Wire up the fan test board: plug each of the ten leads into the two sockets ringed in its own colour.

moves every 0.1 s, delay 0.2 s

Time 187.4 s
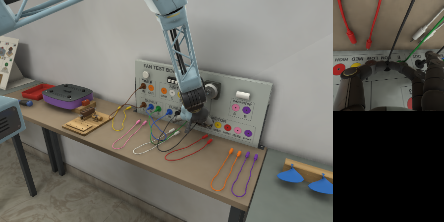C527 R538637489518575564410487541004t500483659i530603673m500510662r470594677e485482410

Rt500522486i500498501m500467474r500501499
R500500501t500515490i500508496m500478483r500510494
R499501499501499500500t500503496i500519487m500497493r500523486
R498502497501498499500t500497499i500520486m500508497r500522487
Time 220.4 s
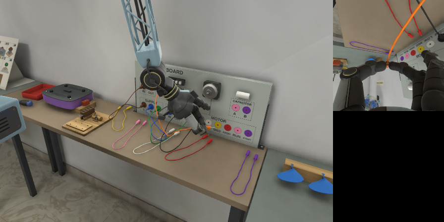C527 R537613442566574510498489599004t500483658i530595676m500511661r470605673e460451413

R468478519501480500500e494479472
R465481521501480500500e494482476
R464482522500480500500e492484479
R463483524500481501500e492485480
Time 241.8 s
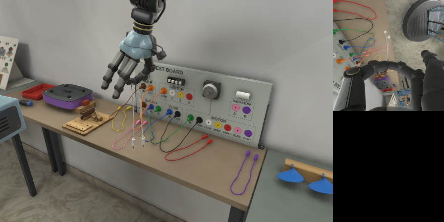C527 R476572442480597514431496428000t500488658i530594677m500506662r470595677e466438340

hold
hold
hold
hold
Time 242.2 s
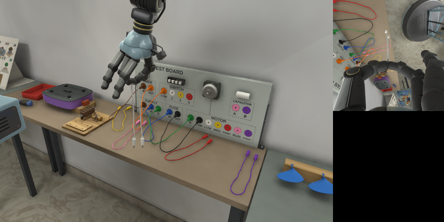C527 R476572442480597514431496428000t500488658i530594677m500506662r470595677e466438340

hold
hold
hold
hold
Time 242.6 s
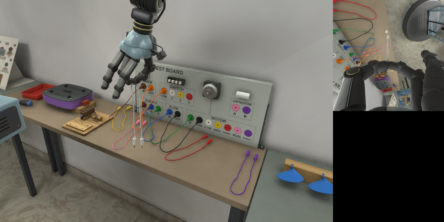C527 R476572442480597514431496428000t500488658i530594677m500506662r470595677e466438340

hold
R504500500500502500500
R508500500500505500500
R514500499500507500500
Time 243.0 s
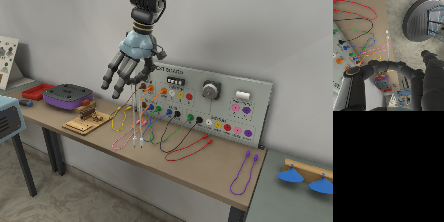C527 R476572442480597514431496428000t500488658i530594677m500506662r470595677e466438340

R518500499500509500500
R525500498500510500500t500517488i500498500m500471478r500499500
R530499499499510500500t500514491i500496501m500476483r500496501
R535500498499511500500t500511493i500495502m500481487r500496502
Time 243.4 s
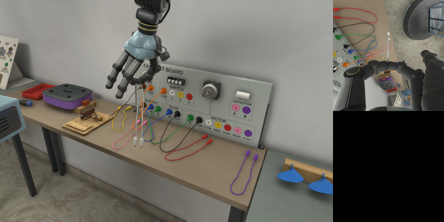C527 R481572441482597515425496434000t500488658i530594677m500506662r470595677e466438340

R540500498499512500500t500510494i500498501m500482488r500498501
R546500497500513500500i500501500r500501500
R552499497500513499500i500503499r500502499
R555500497499514499500i500503499
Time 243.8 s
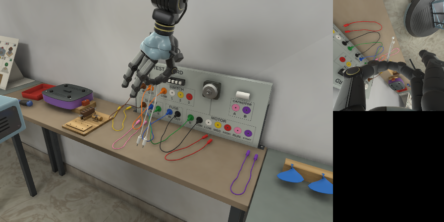C527 R495572441483597517415495447000t500488659i530590678m500506662r470591678e469440340

R556499497499515500500t500512492i500503499m500479485r500502499
R557499498499515500500t500514491i500502499m500476483
R558500497499515500500i500500499m500477483
R557500497500515499500
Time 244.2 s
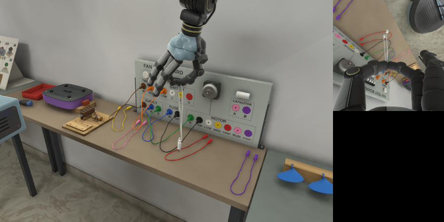C527 R517572440487597519407494465000t500488659i530593677m500506662r470593677e474446342

R554500497500514499500t500516489i500501500m500474480
R549500497500513499500t500518488m500471477
R544501498499513499500t500520486i500501500m500469474
R538502499499512499500t500521485m500468472
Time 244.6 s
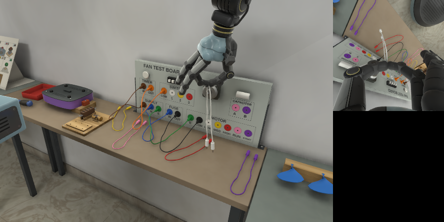C527 R540572439490597521401493485000t500488659i530594676m500506662r470594677e481453345

R533504498499511499500
R528507498500509500500
R523511499500507500500t500519487m500470476
R517515500500505499500t500516489i500498501m500473480r500498500
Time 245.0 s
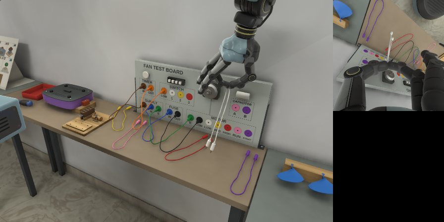C527 R558574438494598521400493503000t500488659i530594677m500506662r470594677e487460350

R511518500t500513492i500495502m500478485r500496501
R504519499t500510494i500497501m500482488r500498501
R497520498499500500500i500499500r500501500
R489520498498500501500t500511493i500502499r500502499
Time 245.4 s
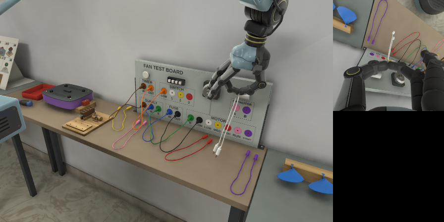C527 R564579438495598521401493509000t500488659i530593677m500506662r470591677e489465352

R484517497497500501500i500503499r500502499
R479517496497500501500r500502499
R476519495497499501500e498498497
R474522494e499498497
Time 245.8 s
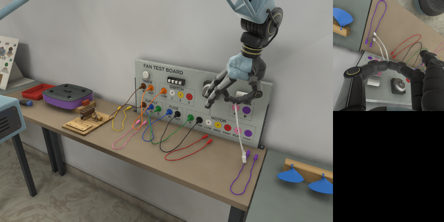C527 R561587437494598519401492509000t500488659i530593677m500506662r470593677e490466352

R473524494498500501500e498497498
R471525494m500480486
R469527494m500481487
R468529493499500500500m500482487
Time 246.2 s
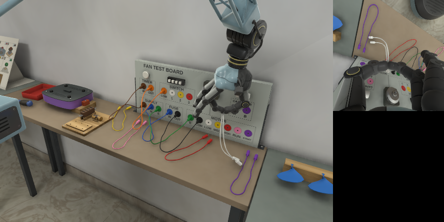C527 R551596434493598516401491509000t500488659i530594677m500506662r470594677e490465352

R467531492
R466533493
R466534493t500513492m500479485r500501500
R467534492t500514490m500476482
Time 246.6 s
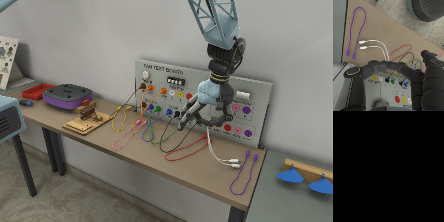C527 R538608431493599515401492509000t500488659i530594677m500506662r470594677e489464352

R468534493t500516489m500473480
R469535493t500518487m500471476
R469536493t500520486m500468474
R470535493t500518487m500471476r500499500
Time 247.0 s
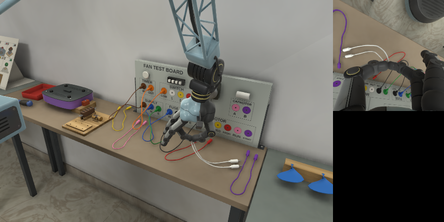C527 R525622428493599515401492509000t500488659i530594677m500506662r470595676e490465355

R472533494t500520486m500468474
R477527495t500521485m500467472
R482522497r500501500
R486519497
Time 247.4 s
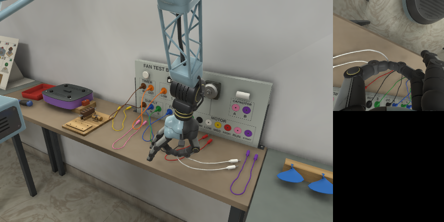C527 R512636425493599515401491509000t500488659i530594677m500506662r470594677e492469361

R487520497t500518487i500499500m500471476r500499501
R488519498t500515490i500495502m500475482r500495502
R489517498t500513491m500478484
R493510498t500504495i500506497m500489490r500506497
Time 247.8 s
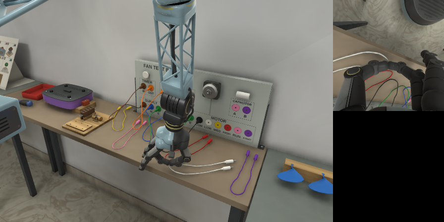C527 R506645424493599515401491509000t500488659i530594677m500506662r470594677e493472368

Rt500489498i500520490m500511496r500523487
Rt500478500i500525486m500526498r500523487
Rt500476502i500524484m500528500r500516490
Rt500484502i500515488m500519501r500514490
